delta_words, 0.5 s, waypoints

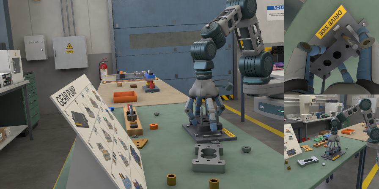R 219 279 1032, -1 100 1, -100 -1 -10, 50, tips 0 -34 156, 98 0 156, 0 36 157, -97 0 156. Base. Camera 1177, -1 16 99, 100 6 0

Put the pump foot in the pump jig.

R left 1 near 1 tipaway 0 close 15t500539478i500500500m500442452r499500499 B500500500
